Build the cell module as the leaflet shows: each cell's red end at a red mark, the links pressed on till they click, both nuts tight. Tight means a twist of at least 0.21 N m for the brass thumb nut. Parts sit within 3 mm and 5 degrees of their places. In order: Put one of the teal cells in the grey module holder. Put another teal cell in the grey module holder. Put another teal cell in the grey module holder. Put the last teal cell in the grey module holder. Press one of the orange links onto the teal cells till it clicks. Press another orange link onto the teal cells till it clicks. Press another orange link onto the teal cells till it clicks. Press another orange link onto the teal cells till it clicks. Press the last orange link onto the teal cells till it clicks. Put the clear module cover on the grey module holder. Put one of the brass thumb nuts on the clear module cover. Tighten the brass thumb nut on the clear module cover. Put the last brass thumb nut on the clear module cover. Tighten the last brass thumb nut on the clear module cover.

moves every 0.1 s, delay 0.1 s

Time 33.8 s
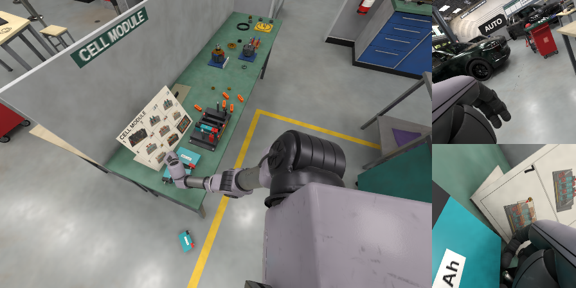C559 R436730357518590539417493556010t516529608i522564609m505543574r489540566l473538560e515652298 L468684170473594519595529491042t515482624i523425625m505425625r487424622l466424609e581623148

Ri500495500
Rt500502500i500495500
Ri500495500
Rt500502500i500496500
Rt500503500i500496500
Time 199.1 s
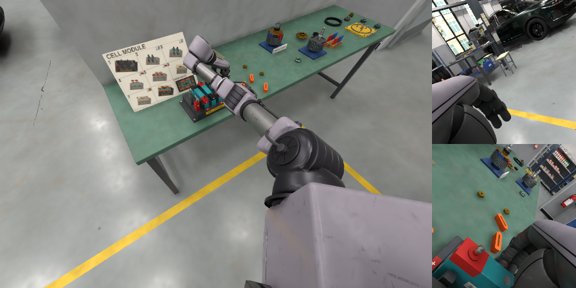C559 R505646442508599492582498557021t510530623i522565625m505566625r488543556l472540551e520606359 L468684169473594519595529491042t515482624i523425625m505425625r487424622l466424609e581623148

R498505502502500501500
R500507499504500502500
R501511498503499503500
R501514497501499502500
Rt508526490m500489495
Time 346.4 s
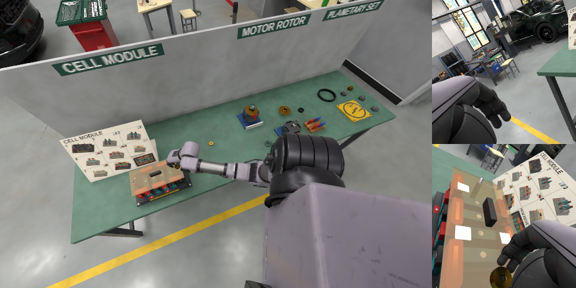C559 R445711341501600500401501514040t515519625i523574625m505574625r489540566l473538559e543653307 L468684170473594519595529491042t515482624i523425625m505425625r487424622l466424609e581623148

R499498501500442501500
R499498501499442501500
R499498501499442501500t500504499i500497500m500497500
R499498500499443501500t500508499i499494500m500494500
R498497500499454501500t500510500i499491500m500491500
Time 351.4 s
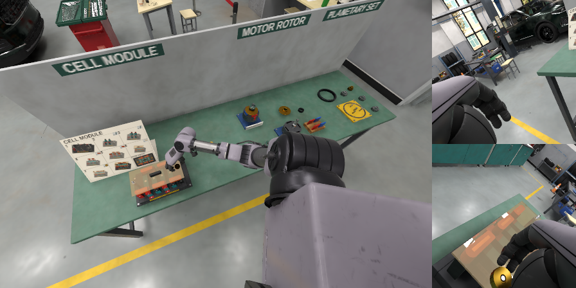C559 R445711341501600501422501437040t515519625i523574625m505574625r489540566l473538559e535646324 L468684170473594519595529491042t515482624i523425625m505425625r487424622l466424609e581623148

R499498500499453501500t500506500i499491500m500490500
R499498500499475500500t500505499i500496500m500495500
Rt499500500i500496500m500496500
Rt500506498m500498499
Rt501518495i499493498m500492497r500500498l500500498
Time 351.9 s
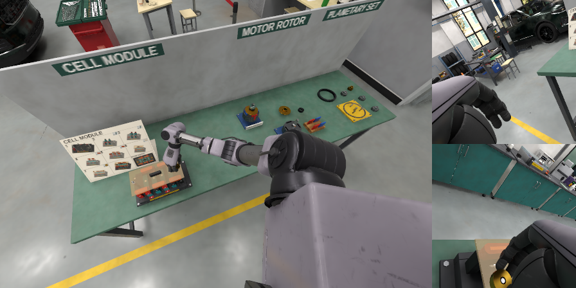C559 R445711341500600499464499407025t515525625i522566625m505565625r489540566l473538559e517642326 L468684170473594519595529491042t515482624i523425625m505425625r487424622l466424609e581623148

R500500501500512500500t503528490i499488496m500488494r500500497
R499500500501534500500t503530489i499487495m500486494l500500497
R500500500501551500500t502521493i499491497m500490496r500500497
R500500500500557501500t502522493m500489496r500500497l500500498
R500500501500557501500t503524492i499490497m500487495l500500498
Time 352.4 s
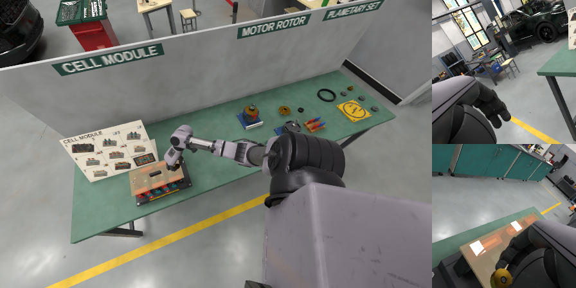C559 R445711341501600500422501437021t515529624i522564624m505565625r489540562l473538556e530645325 L468684169473594519595529491042t515482624i523425625m505425625r487424622l466424609e581623148

R500500501500557501500t503525491i499488497r500500497l500500498
R499500501501556500500t503526490i499487496m500485494l500501498
R500500501501557500500t503527490r500501497l500501498
R500500501501557500500l500501498
R500500501501557499500l500501498
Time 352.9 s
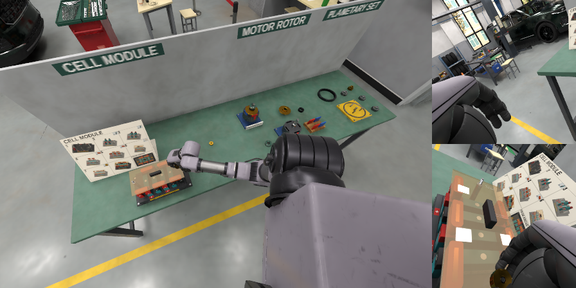C559 R445711341500600498406500534020t516530624i522565625m505565625r488541558l473538553e544653308 L468684169473594519595529491042t515482624i523425625m505425625r487424622l466424609e581623148

R501500501502557499500r500501499
R501500501502556499500
R501501501501557499500
R501501501500557499500
R502500501501545499500
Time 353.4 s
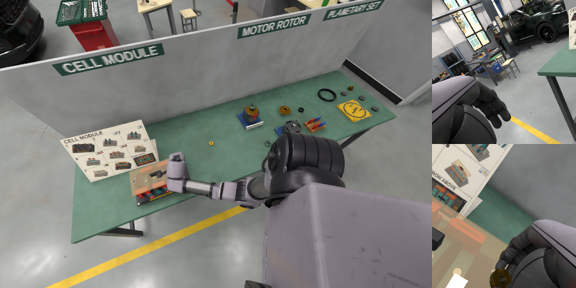C559 R444711341499600499481501598020t516530624i522564625m505565625r488542556l472539551e529656289 L468684169473594519595529491042t515482624i523425625m505425625r487424622l466424609e581623148

R502500501501523498500t501520493i499491497m500489495r500501499l500501499
R503500501500507499500
Rt503523492i499490497m500487494
Rt504526490i499489496m500486493
R503500500500510499500t504527489i499488496m500485493
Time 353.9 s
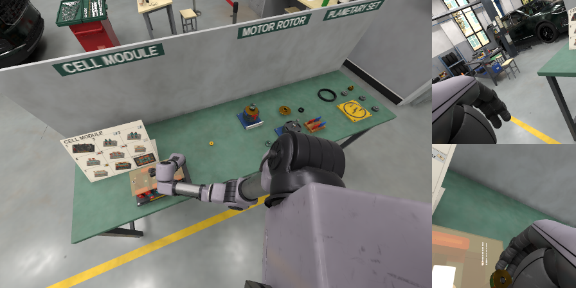C559 R444711341499600500512500599021t514529624i522564625m505565625r488543555l472540550e518654288 L468684169473594519595529491042t515482624i523425625m505425625r487424622l466424609e581623148

R502500500499530499500
R501500500499545499500
R502500500499550499500
R503500499500539499500
R503500498500520499500t509527490
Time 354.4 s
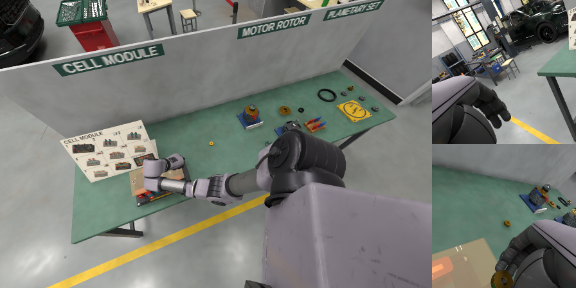C559 R444711342499600500567501574020t511529623i522562624m505566625r488543555l472540550e503649291 L468684170473594519595529491042t515482624i523425625m505425625r487424622l466424609e581623148

R504500497499507499500
Rt512528490i499491497m500483493
hold
R503501497499513500500
R502501497499534500500
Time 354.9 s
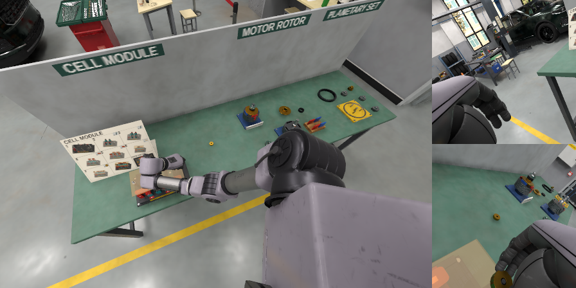C559 R444711342500600501575500566021t512529624i522563624m505566625r488543555l472540550e499646292 L468684170473594519595529491042t515482624i523425625m505425625r487424622l466424609e581623148

R501501498499538500500i499488496m500485493
R500500501499522500500t509528489i499486495m500489495
hold
R500500500499502500500t513528489
hold
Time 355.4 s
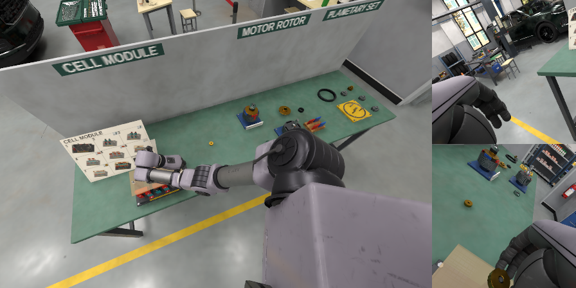C559 R445711341500600500594500533020t510529623i522564625m505563624r488543555l472540550e490640297 L468684169473594519595529491042t515482624i523425625m505425625r487424622l466424609e581623148

Rt514528489
R500500501500508501500
R500500501500519501500
R499500501500521500500t515528489
R499500502500513500500
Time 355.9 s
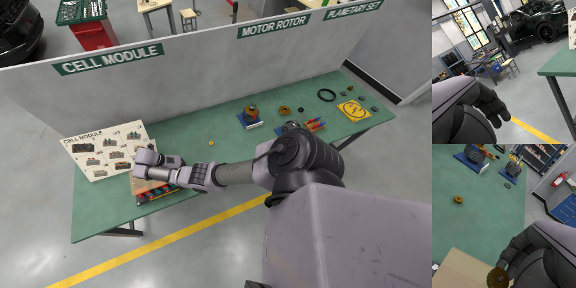C559 R445711340500600499598500518017t512530623i522566625m505559623r488543555l472540550e488638299 L468684169473594519595529491042t515482624i523425625m505425625r487424622l466424609e581623148

Ri498482494m500495498
hold
hold
R500499506501498500500t507513496i499491497m500498499
R500499507501495500500t500499500i500499500m500499500
R500499506500494500500i500501500m500501500
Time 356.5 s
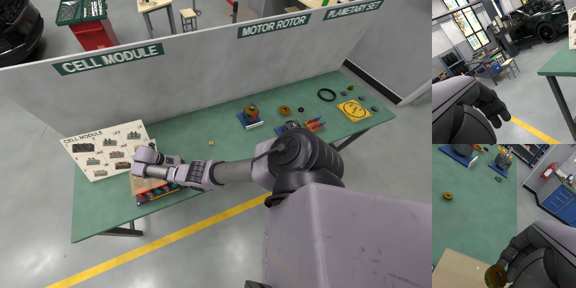C559 R445711340500600499599500512016t513532623i522567625m505558622r488543555l472540550e486636300 L468684169473594519595529491042t515482624i523425625m505425625r487424622l466424609e581623148

R500498506500494500500
R499498505501495501500t502500500i500501500m500502500
R499497504501496501500t502500500i500501500
R500492504502495502500t502496500i500505500m500505500r500500501
R500486504503493504500t503491500i501508500m500513501r500498505l500499504
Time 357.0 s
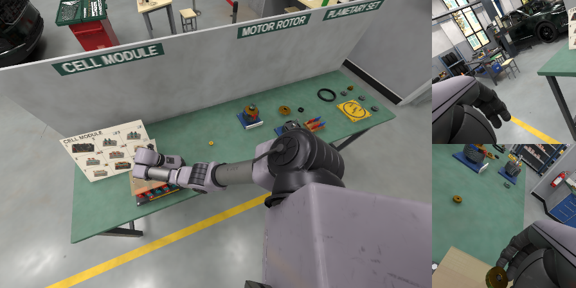C559 R445711340500600499598500522022t512528623i522569625m505561623r488543555l472540550e488638299 L468684169473594519595529491042t515482624i523425625m505425625r487424622l466424609e581623148

R502485503505490507500t504491500m500514501r500497506l501498506
R503489501506487508500t502494501i500503500m500509502r500498507l501498506
R504493500507485508500t500499501i500499500m500502501r500499506l500499504
R504494501509484508500i500498500m500499501l500499503
R504496502509484508500
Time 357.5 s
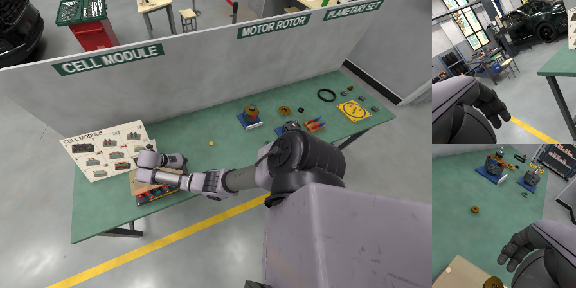C559 R445705342488599507591508540042t515518624i523576625m505575625r489540564l473538557e501647294 L468684170473594519595529491042t515482624i523425625m505425625r487424622l466424609e581623148

R505498502509485507500
R505498503510485506500l500500501
R505499503511485505500
R505499504511485505500
R505499505511484504500
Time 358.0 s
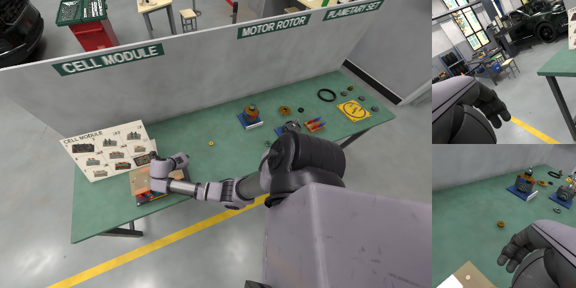C559 R447703344473594519575509566040t515519624i523574625m505574625r489540565l473537559e516654287 L468684170473594519595529491042t515482624i523425625m505425625r487424622l466424609e581623148

R506498506510484501500
R506498506509483498500
R506498507508483496500
R507498509507483495500
R508498510507483495500
